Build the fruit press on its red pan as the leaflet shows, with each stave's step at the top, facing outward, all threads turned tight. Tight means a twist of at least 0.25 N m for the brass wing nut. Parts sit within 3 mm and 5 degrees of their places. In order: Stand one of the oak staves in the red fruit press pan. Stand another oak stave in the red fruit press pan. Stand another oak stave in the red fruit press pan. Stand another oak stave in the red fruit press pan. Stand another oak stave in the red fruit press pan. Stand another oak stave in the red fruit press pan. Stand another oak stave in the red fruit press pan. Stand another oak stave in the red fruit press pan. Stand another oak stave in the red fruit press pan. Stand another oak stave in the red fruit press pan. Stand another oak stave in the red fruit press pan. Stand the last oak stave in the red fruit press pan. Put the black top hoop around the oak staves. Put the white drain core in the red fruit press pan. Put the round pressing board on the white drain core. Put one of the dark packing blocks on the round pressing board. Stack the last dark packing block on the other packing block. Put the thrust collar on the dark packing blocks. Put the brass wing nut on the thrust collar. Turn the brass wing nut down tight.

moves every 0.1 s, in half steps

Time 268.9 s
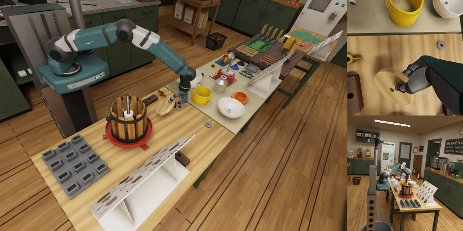C545 R523677451432573502573568498014t518528626i521558626m504557626e459578449

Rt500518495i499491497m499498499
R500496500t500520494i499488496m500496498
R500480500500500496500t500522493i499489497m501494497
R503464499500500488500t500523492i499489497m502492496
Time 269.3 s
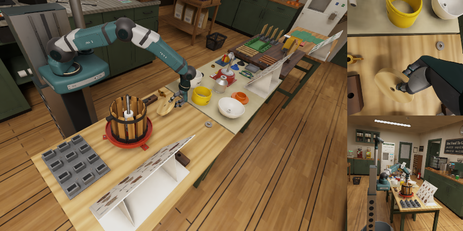C545 R523675451433575502575567498013t517531626i522559626m504558626e458577449

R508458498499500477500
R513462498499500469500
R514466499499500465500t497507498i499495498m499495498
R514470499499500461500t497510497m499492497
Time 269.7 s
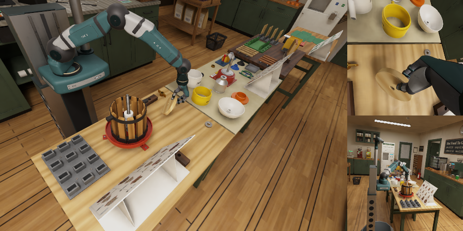C545 R527669451451587501587549498014t515531625i521560627m504559626e452565449

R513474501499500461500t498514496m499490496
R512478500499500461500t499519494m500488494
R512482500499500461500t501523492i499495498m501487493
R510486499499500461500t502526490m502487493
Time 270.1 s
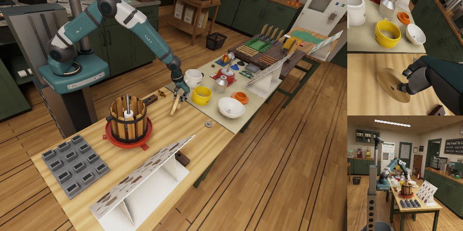C545 R530665451478598500598522498013t514532625i521561626m502557626e444555449

R507488499499500461500
R507490499499500461500
R507494499500500459500t497504499m503497499
R507498499500500459500t496505499i500493498m503495498
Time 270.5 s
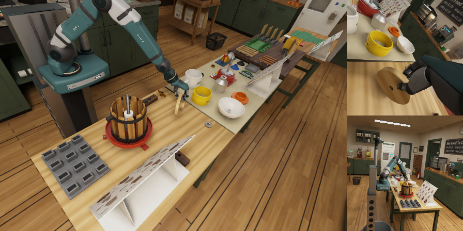C545 R533664451506600500600494497014t515532625i520562626m504559626e440550449

R507502499499500461500t496507499i500494498m503492497
R507504499499500461500t498513498m501489495
R507508499499500461500t500518496i499497499m500487494
R507510499499500461500t502523494
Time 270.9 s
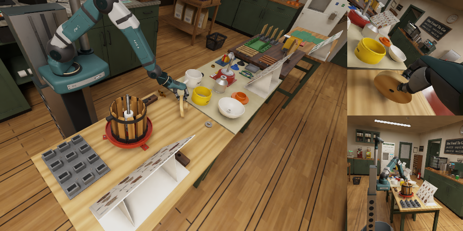C545 R536665451533594499594467497013t513531626i520560626m505558626e441551449

R509514500500500463500
R509512500499500469500
R504508500499500481500t499505497m498496498
Rt499506496m498493496
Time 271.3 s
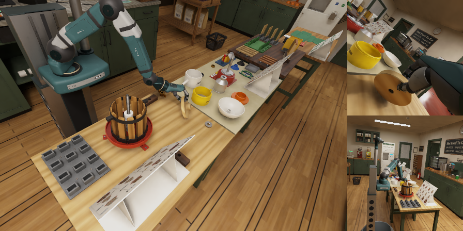C545 R538667451550587499587450498014t513531626i520561626m504559627e446557449

Rt498505496m499491495
Rt500511495m500489494
Rt502517494m501488494
Rt503521494m502488494
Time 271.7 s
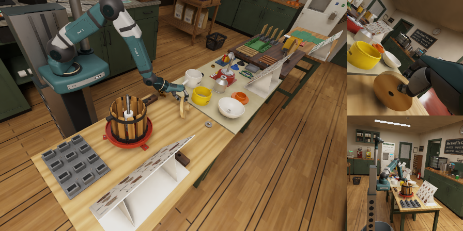C545 R538667451550587499587450498013t514530624i519560626m502556625e446557449

R497500501499500497500
R491506500499500493500
R481514501500500488500
R469520501500500484500
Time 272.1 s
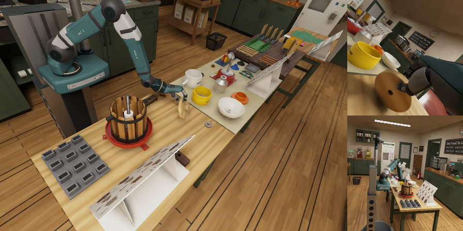C545 R535668451555584499584445498013t516532624i519562626m503557625e447558449

R461524501500500479500m501499500
R459532500498500478500m502498500
R461536501500500479500m502496499
R465536501499500481500t500515495m502491497
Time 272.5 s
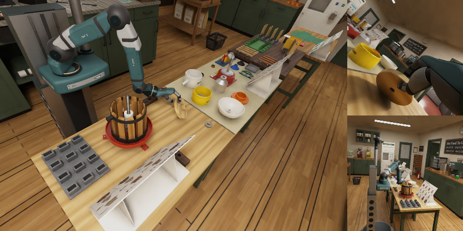C545 R528672451565576498576435498013t516534624i519563626m505561627e452565449

R469532501500500484500m500488496
R482522499
hold
R500504500500500500500
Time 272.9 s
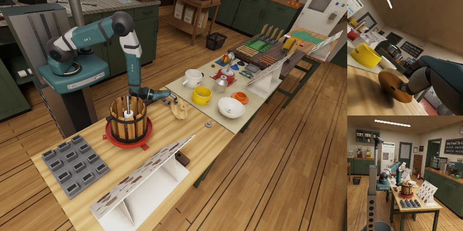C545 R524676451571571498571429498013t516533624i519562626m505559627e456572449

hold
hold
Rt499500500i500508500m500507500
Rt499500500i499510501m500508500
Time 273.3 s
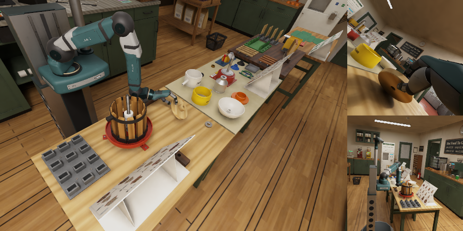C545 R524677451571571498571429498017t515533624i519565626m505562627e456572449

Rt500501500i498515502m501513503
Rt501500500i499515501m501515503
R500500500i500515500m501515503
Rt500501500i501515499m501516502
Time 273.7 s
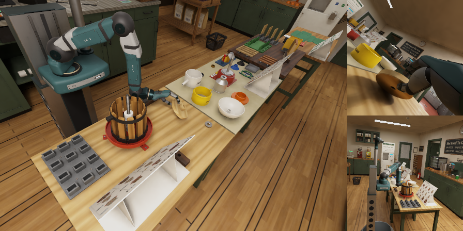C545 R525677451571571498571429498036t516532624i519584628m506581631e456572449

Ri501515499m501516501
Ri500515498m501516500
Ri500515496m500516498
Ri500512496m500516498
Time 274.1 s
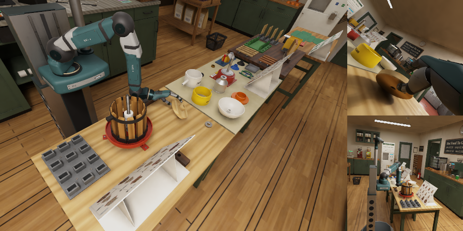C545 R525677451571571498571429498054t515532625i519602625m506599631e456572449

Ri500508497m500516496
Ri500507497m501516495
R500502500i500507497m501515495
R494512499500500504500i500507497m501515494
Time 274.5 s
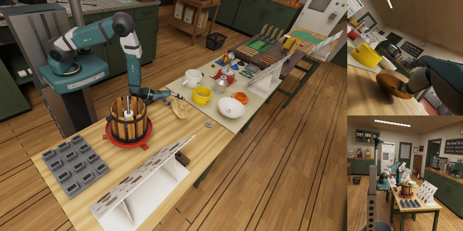C545 R525677451571571498571429498069t515532625i519609623m507622625e456572449

R488522498501500507500i500507497m500515493
R486530497501500510500i500507497m500514492
R486534497501500510500i500508496m500513491
R488532498500500512500i500508496m500510493
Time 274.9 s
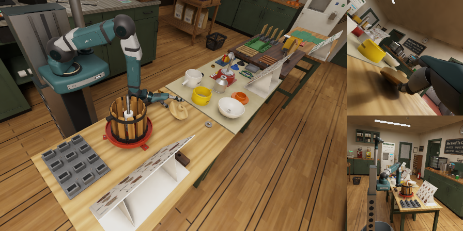C545 R522684451566575498575434498082t515532625i519618619m507639615e457574449

R489528499500500509500i501508496m500507495
R494518499i501507496m500504497
Ri501508495
Ri500510493m500501499
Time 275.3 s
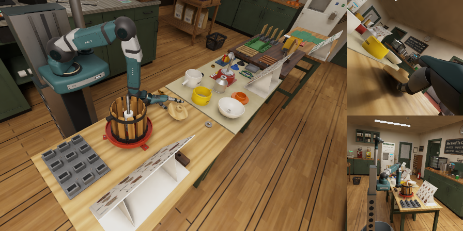C545 R520687450563577498577437498089t515532625i520627613m507645611e458576448

Ri500508494
Ri500507495
Ri501506494
R500504500500500504500i500505495
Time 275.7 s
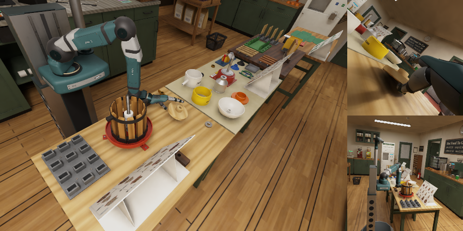C545 R520687450563578498578437498093t515532625i521634607m507645611e458576448

R499514502500500509500
R497520501500500512500
R497524501501500514500
R498522499501500514500
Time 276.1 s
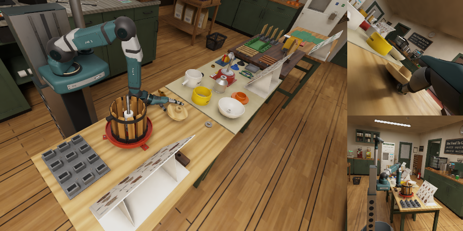C545 R520692451556583498583444498094t515532625i520635606m507645611e458576449

R494518499499500513500
R489512499500500512500
R486504501500500512500
R483500502500500512500
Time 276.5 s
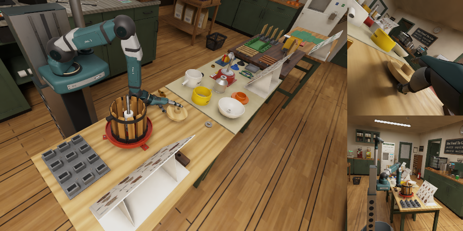C545 R517694451549587498587451498094t515532625i520635606m507645611e457575449

R481500501500500512500
R482500499500500512500
R482500499500500512500i503504497m499501499
R487488499501500514500i504505496m498501499
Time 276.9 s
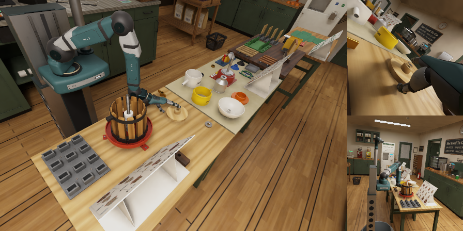C545 R514694451542591499591458497094t515533624i522637604m507646610e455571449

R493468501501500519500i504503497m498501499
R496456500501500523500i503500500m498501499
R496452500501500523500i502501499
R497462501500500516500m499500499
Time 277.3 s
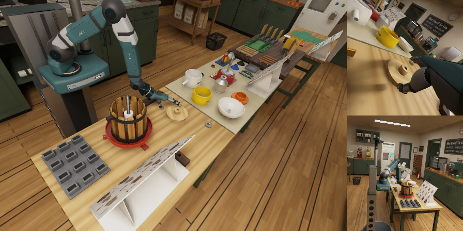C545 R512686451528596499596472497095t515533624i526638603m504647609e448559449

R500480500500500509500
R500496500
hold
hold
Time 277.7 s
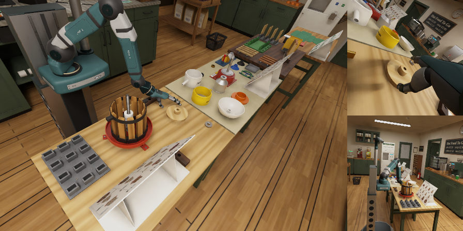C545 R512684451525597499597475497096t515533624i526640602m504646609e445556449

B499500500
B490500500
B475500500
B461500500
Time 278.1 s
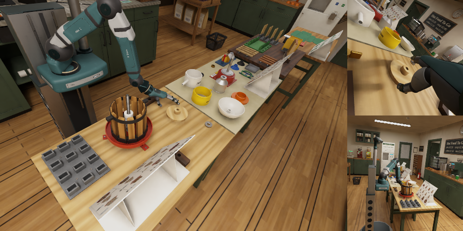C545 R507685455525597499597475497096t515533624i526640602m504646609e442556452

B456500500
B462500500
B478500500
hold
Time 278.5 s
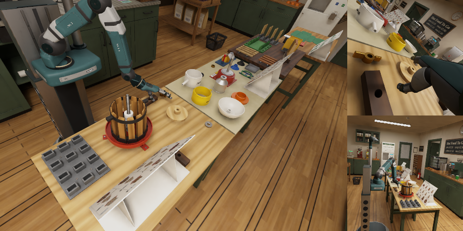C545 R497684463526597499597474497095t515533624i526640602m504646609e431556461

hold
hold
hold
hold
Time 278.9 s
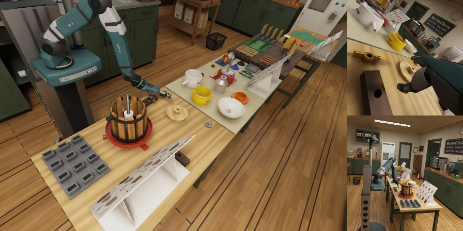C545 R497684463526597499597474497095t515533624i526640602m504646609e431556461

hold
Rt502475503i498485513m500472515
Rt499460500i495468522m500463516
Rt500461498i496471519m500474511
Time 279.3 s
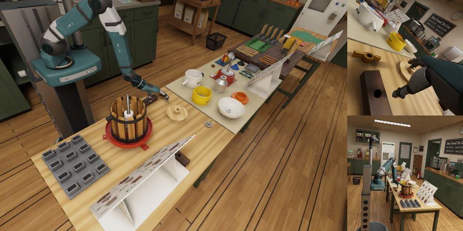C545 R498684463526597499597474497096t515505627i522618618m504617623e431556461

Rt500475496m500486504
Rt500489497i499492503m500492501
hold
Rm500497500
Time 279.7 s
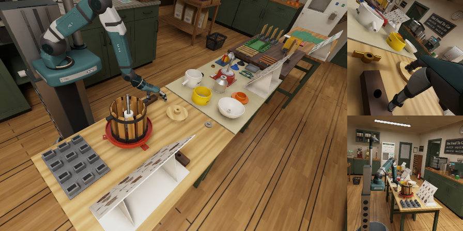C545 R498684463526597499597474497096t515488623i521603625m504607625e431556461

hold
hold
R505482498503502499500t500510501i500496500m500492500
R516468493506508501500t500514501i500491500m500488500
R541468480520520502500t500514501m500488500
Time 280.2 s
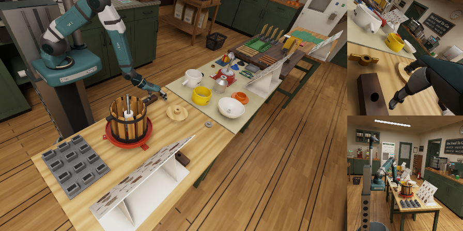C545 R499681463526597500597475495088t515495624i521596627m504599625e429554461

R569482468534534505500i501495498m500488500
R593494458543544506500i501493499m500488500
R603496455548550504500t500502498i500497500m500495500
R603496452548550504500i500495500m500496500
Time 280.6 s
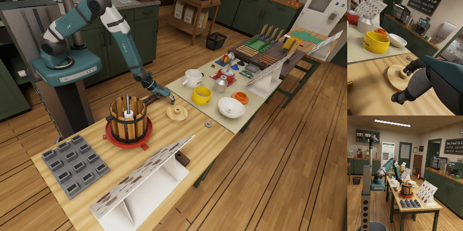C545 R516679456525595520591484462067t515504624i521587626m504586625e432558457

R595496455545548502500t500504500i500496500m500498500
R572498462534538501500t500501500i500501500m499500500
R549500475523526499500t500508500i500497500m500497500
R525500484512514500500t500503500i500498500m500499500
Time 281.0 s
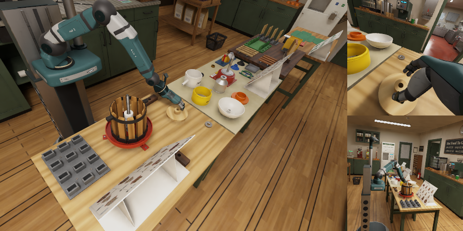C545 R532678450531588536577499436062t515508624i521586626m504584625e437565454

Rt500507500i500494500m500497500
Rt500499500i500499500m500501500
Ri500501500
Rm500501500
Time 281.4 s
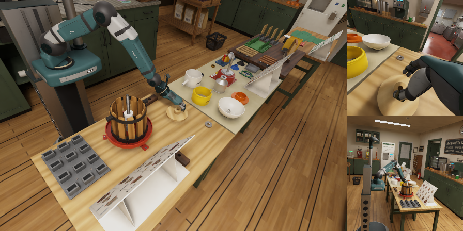C545 R533678449532587537576500435058t515511624i521583626m504584625e437566453

hold
R498502499
R499514502
R499530502
R499540502
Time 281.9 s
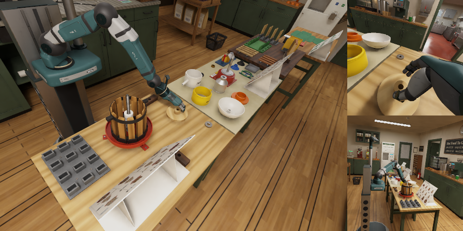C545 R533681449532587537576500435059t515510624i521583626m504584625e438568453

R500542500
R500538500
R500532500
R500518500
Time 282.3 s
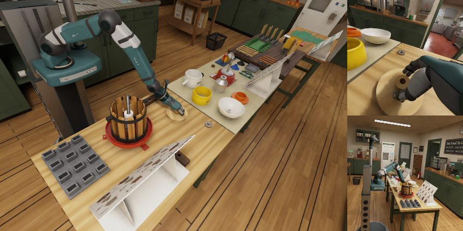C545 R533689449532587537576500435059t515510624i521583626m504584625e441573453

hold
hold
Rt500505500i500495500m500495500
hold
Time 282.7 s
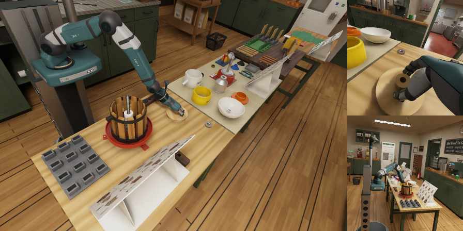C545 R533690449532587537576500435057t515511624i521582626m504583625e442574453

Rt500505500i500495500m500495500
Rt500504500i500495500m500495500
Rt500504500i500495500m500495500
Rt500504500i500494500m500495500
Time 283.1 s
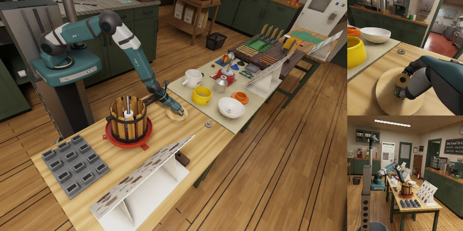C545 R533690449532587537576500435043t515517624i521575626m504575625e442574453

R500500500t500504500i500494500m500495500
Rt500504500i500499500m500495500
Rt500499500m500495500
Rt500504499i500495499m500499500
Rt501515497i499487497m500496498
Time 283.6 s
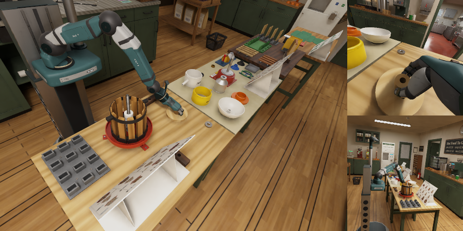C545 R533690449532587537576500435038t516519624i521572626m504571625e442574453

Rt501522495i499485497m500495498
Rm500494498
Rt501522495i500486497
Ri500485496m500493498
Rt502522494i499485496
Rt502523494
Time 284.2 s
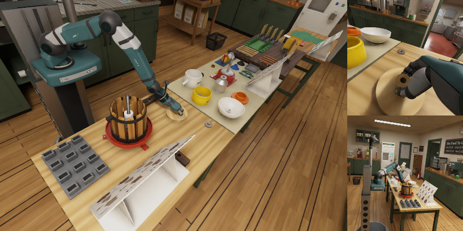C545 R533690449532587537576500435035t515521624i522570625m504571625e442574453

R500498500i499485496m501492498
R500486500t502524494i499484496
R500470500
R500460500t502526492i499483495m500491497
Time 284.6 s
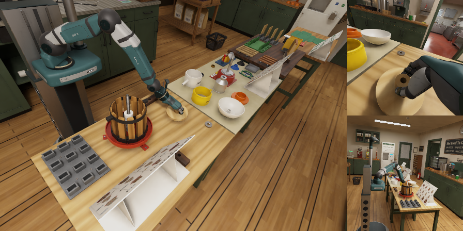C545 R533686449532587537576500435035t515521624i522570626m504571625e441572453

R498464499t503528491i499481494
R500476500
Rt503528492m501490497
hold
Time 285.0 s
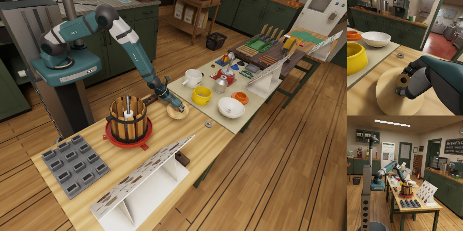C545 R533682449532587537576500435034t515522624i522570625m504571625e439569453

R500498500
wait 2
Rt503525493i498484495m500491497
Rt503523494i498485496m500492498
Rt503522495i498486497
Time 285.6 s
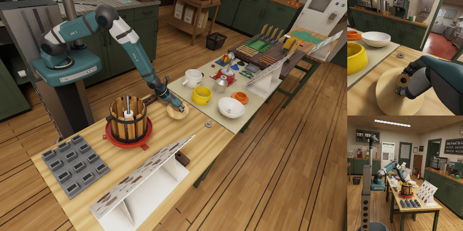C545 R533682449532587537576500435034t515521624i522570625m504571625e439569453

Rt502521495m501493498
Rt502520495i499487496
Rt502519495i499487496
R498494499
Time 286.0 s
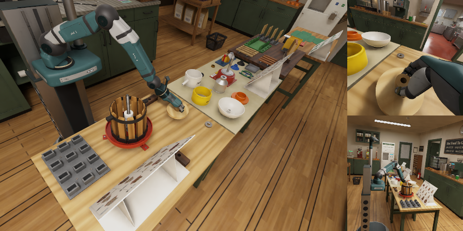C545 R533682449532587537576500435034t516521624i521570625m504571625e439569453

R498476499
R500452500t501518496i499488497
R500422500
R499404502
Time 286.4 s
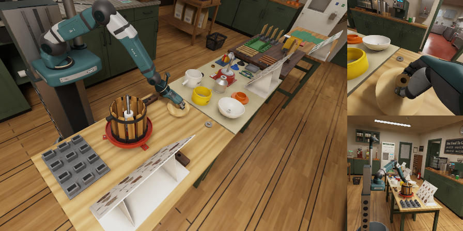C545 R533674449532587537576500435035t516521624i521570625m504571625e435563454

R500392500
R499392502
R500392500
R499390502
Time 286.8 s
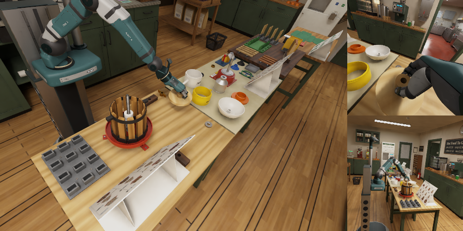C545 R533655449532587537576500435035t516521624i521570625m504570625e425551455

R500390500
R497392498
R485396489
R471400482500502500500
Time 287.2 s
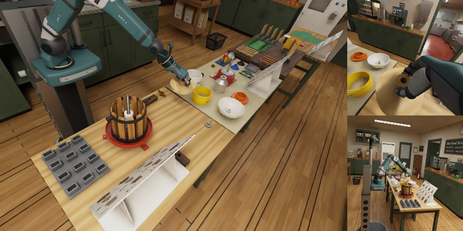C545 R532630448532587537575500434035t516521624i521570625m504570625e415542456

R451416468499506502500
R435438456499508502500
R422462447499510502500
R416478441499512502500
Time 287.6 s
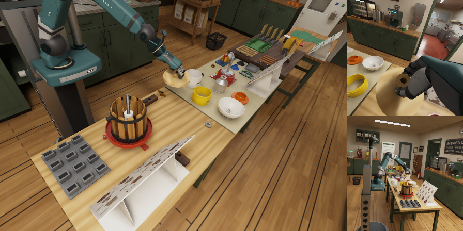C545 R520617440534588534572500430035t516521624i521570625m504570625e401534456

R413488439499512502500
R412492436496514502500
R412494436496514502500
R412494436498516503500
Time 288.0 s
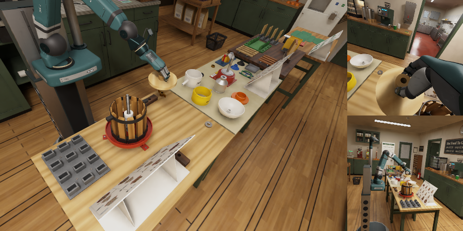C545 R502615428536588530565499424035t516521624i521570625m504570625e388529456

R409494437498516503500
R410494435498518503500
R410494435499518502500
R412494436498520503500
